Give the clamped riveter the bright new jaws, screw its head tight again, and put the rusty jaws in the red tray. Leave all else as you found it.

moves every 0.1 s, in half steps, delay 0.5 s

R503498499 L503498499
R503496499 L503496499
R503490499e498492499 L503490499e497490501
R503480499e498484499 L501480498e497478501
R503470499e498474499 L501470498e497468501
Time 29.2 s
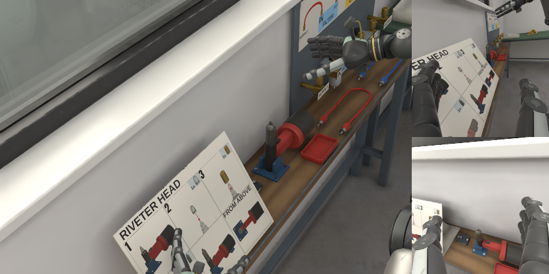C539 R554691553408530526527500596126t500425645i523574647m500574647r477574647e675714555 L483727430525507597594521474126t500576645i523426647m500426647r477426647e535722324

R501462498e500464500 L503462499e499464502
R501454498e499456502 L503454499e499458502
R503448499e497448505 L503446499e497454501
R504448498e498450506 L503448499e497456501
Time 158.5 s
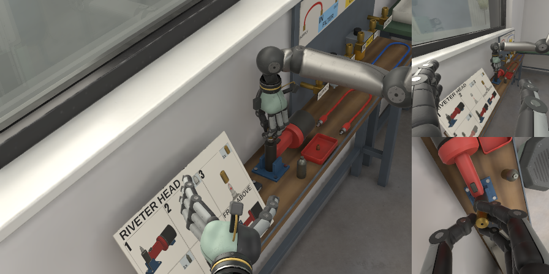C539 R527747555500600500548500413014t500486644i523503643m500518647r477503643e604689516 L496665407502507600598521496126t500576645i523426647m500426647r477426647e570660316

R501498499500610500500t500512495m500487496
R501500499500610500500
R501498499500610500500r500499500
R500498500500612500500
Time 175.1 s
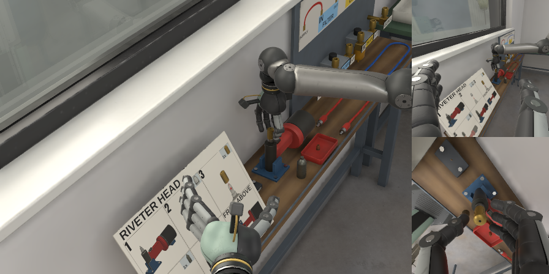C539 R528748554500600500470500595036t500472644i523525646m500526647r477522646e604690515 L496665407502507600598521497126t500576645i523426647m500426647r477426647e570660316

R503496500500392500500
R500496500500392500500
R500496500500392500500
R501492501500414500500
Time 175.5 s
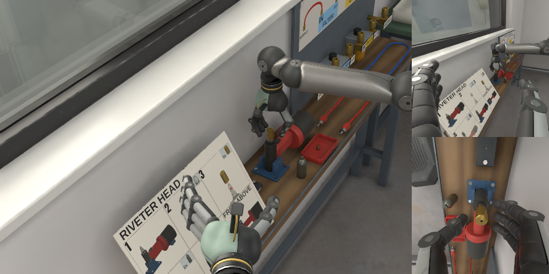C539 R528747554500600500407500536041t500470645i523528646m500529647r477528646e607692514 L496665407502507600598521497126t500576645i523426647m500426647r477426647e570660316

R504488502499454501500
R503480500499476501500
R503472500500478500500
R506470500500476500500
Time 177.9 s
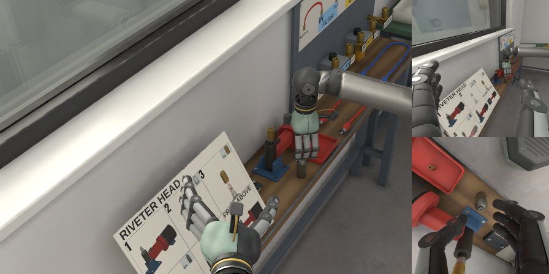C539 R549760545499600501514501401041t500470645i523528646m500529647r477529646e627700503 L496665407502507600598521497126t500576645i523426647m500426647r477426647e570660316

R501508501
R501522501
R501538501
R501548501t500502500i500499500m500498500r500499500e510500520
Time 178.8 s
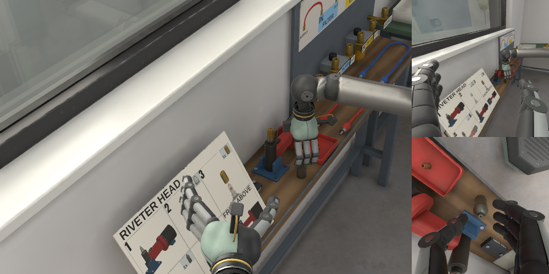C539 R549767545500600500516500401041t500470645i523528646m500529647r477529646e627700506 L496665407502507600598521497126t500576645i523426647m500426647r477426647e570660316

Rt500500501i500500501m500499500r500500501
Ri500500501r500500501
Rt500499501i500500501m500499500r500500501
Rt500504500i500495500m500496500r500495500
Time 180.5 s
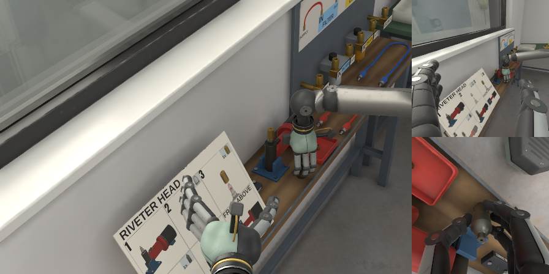C539 R549777545500600500516500401027t500479645i523511647m500524647r477511647e628700510 L496665407502507600598521497126t500576645i523426647m500426647r477426647e570660316

Rt500506498m500497499r500500499
Rm500496499
Rt500507498i500497498m500495498r500499499
Rr500499500
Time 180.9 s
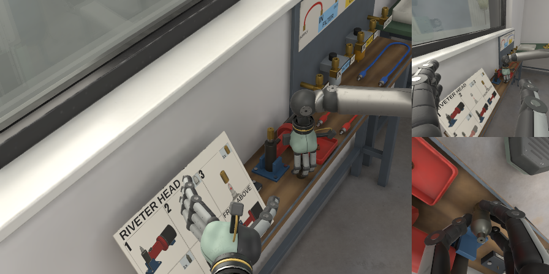C539 R549777545500600500516500401026t500479645i523507647m500523647r477506647e628700510 L496665407502507600598521497126t500576645i523426647m500426647r477426647e570660316

R503496500i500497499m500494499
R503484500i500499500
R501470501500498500500
R500452500503494500500i500499500m500491498r500499500
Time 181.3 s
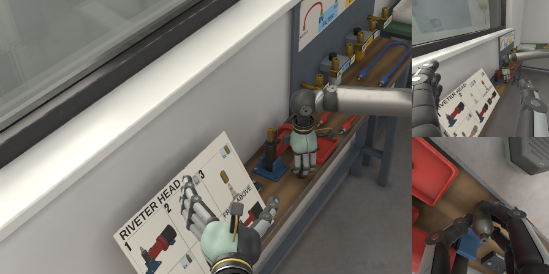C539 R549777545500600500516500401024t500481644i523507646m500523647r477506645e628700510 L496665407502507600598521497126t500576645i523426647m500426647r477426647e570660316

R500436500504492502500t500506498i500498499
R497420500508488506500t500507498m500490497r500498499
R496406501512486508500t500508497i500497499m500489497r500498499
R494398500515484508500t500509497
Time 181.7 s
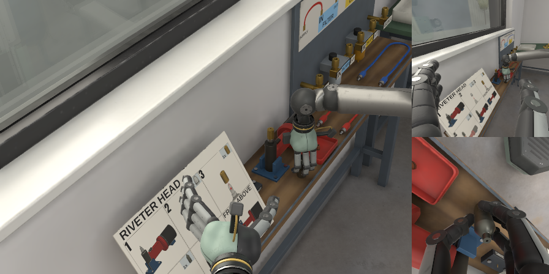C539 R549776545500600500516500401024t500483644i523505646m500524647r477505645e628700509 L496665407502507600598521497126t500576645i523426647m500426647r477426647e570660316

R493398501515482508500
R484402504515480508500m500488497r500499500
R476414509513478505500i500499500m500488496
R462444518503476497500
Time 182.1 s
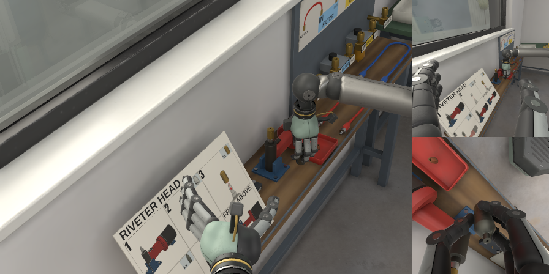C539 R548760545496600505524505403023t500483644i523505645m500524647r477503645e629701505 L496665407502507600598521497126t500576645i523426647m500426647r477426647e570660316

R448476526493472490500
R442496529489470488500
R444502527491472490500
R459504521493480493500
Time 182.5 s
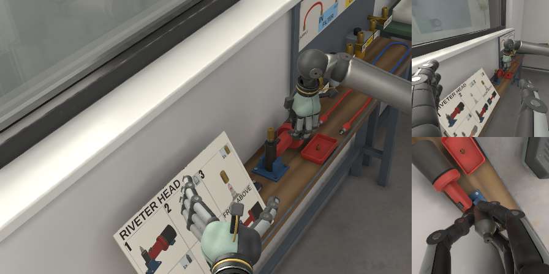C539 R545738546489598515537518409023t500484644i523504645m500524647r477502644e628701500 L496665407502507600598521497126t500576645i523426647m500426647r477426647e570660316

R477500513496488496500
hold
R501498501
hold
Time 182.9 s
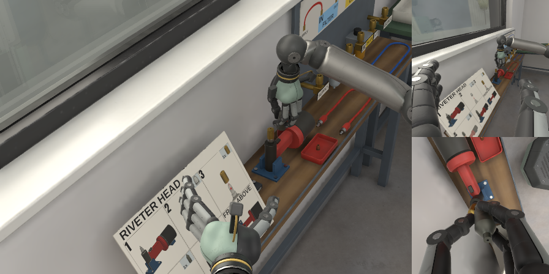C539 R533734551493599509557511418023t500484644i523504646m500524647r477502644e612696504 L495665407502507600598521497126t500576645i523426647m500426647r477426647e570660316

Rm500487496r500499500
hold
hold
R501500501499494499500
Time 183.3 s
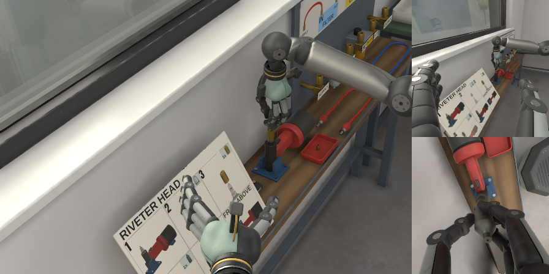C539 R528734554496600506563507423023t500484644i523504646m500524647r477502644e604691509 L496665407502507600598521497126t500576645i523426647m500426647r477426647e570660316

R498504504497490500500
R498506504496488501500
R500510503496484498500
R499512501499476499500i500500501m500486495
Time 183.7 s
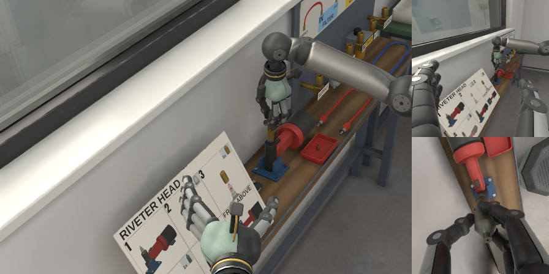C539 R528735554496600506563507423023t500484644i523504646m500524647r477501644e605692509 L496665407502507600598521497126t500576645i523426647m500426647r477426647e570660316

R501516501499470499500
R504518502500466497500
R504520502500466497500
R503520500497464497500
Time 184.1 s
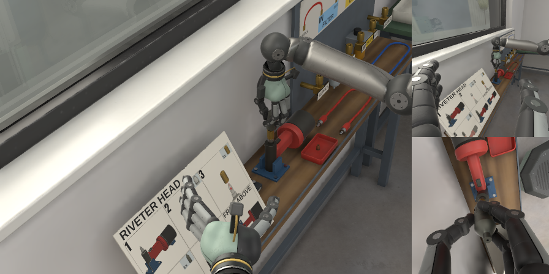C539 R527736554496600503569505428023t500484644i523504646m500524647r477501644e603691510 L496665407502507600598521497126t500576645i523426647m500426647r477426647e570660316

R500520500497464497500
R501518501500468497500
R504514502500474497500
R506512500499482499500
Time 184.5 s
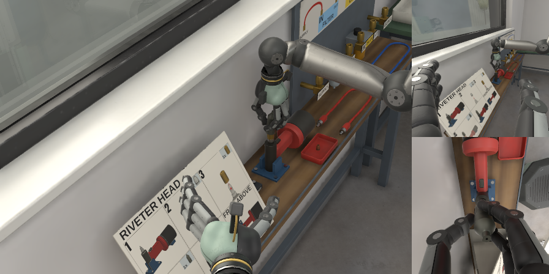C539 R527740554497600502584503446023t500483644i523504646m500524647r477501644e602690512 L496665407502507600598521497126t500576645i523426647m500426647r477426647e570660316

R506510500
R506512500500498500500
R507512502
R506506503
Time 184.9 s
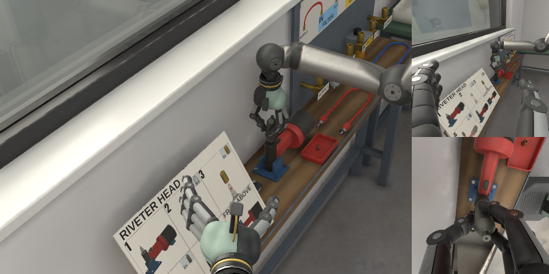C539 R527744554499600501594501466023t500483644i523504647m500524646r477501644e601688516 L496665407502507600598521497126t500576645i523426647m500426647r477426647e570660316

hold
hold
R507500502500544500500t500514495i500499499m500487496r500498499
R506500503499586501500t500522490i500495497m500483494r500494497
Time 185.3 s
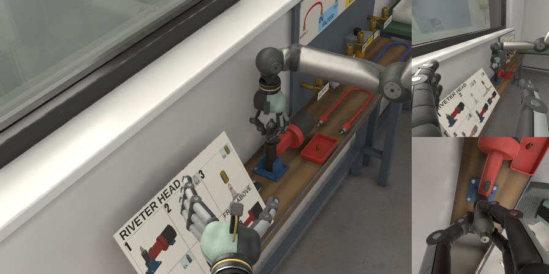C539 R527748554500600500597500475023t500483644i523504646m500523646r477501644e602687518 L496665407502507600598521497126t500576645i523426647m500426647r477426647e570660316

R507498502499600501500t500525488i500494497m500481494r500493496
R507498499500602500500
R507500499500602500500i500499500m500479493
R509498498500602500500
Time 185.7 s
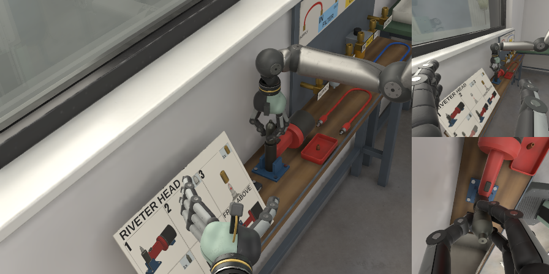C539 R527748554500600500596500471023t500482645i523504646m500523646r477501644e602687519 L496665407502507600598521497126t500576645i523426647m500426647r477426647e570660316

R507498496499602499500i500501501m500478492
R506500495499602499500
R506498495500602500500
R505498493500602500500
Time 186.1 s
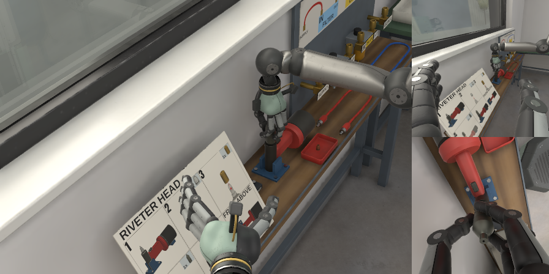C539 R526748555500600500551500414022t500484644i523499644m500523646r477494641e605690516 L495665407502507600598521496126t500576645i523426647m500426647r477426647e570660316

R503498494500600500500
R502498493500602500500
R500498494500602500500
R499498496500600500500
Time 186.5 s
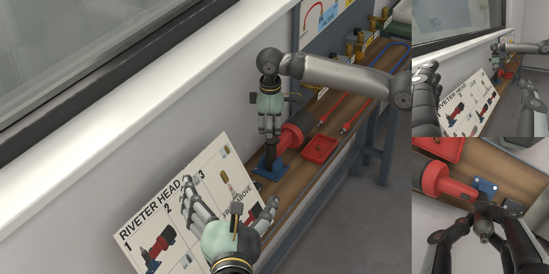C539 R527748555500600500477500403022t500484644i523499645m500524646r477494641e607691514 L496665407502507600598521496126t500576645i523426647m500426647r477426647e570660316

R499498496500600500500
R497498497501602501500
R496498498501604501500i500502501e481488503
R496498498499602501500
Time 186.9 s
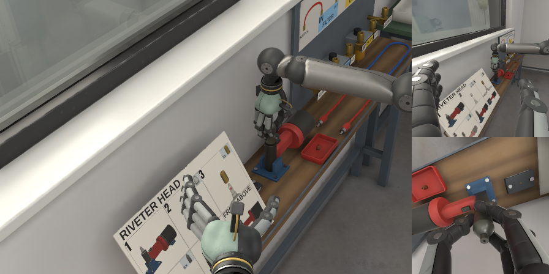C539 R528748555500600500416500445022t500484644i523499645m500524646r477494641e608692513 L496665407502507600598521496126t500576645i523426647m500426647r477426647e570660316

R496498501500602500500
R496496501500602500500
R496496504501602501500
R497498506501596501500t500518492i500501500m500483494
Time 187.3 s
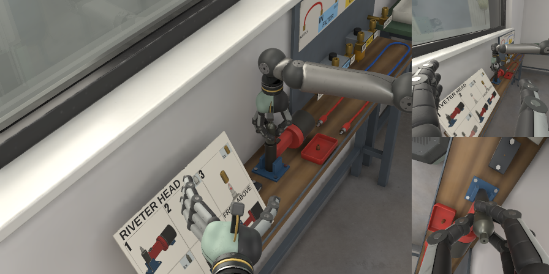C539 R528749554500600500400500508022t500484644i523499645m500524646r477494641e608692513 L496665407502507600598521497126t500576645i523426647m500426647r477426647e570660316

R498498507500564500500t500506498i500501500m500494499
R498498507500522500500t500499500i500501500m500501500
R500498508501464501500r500501500
R501498507501416501500t500501499i500501500r500502500
